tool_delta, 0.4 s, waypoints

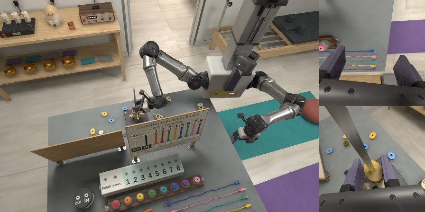R -94 1078 696, -88 46 13, 15 0 99, 34. L 504 975 431, 0 100 0, 100 0 6, 94. Base. Camera 1258, 5 84 54, 100 -5 0

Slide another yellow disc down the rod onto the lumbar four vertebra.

R498501501500500500518 L500500500 B500500500
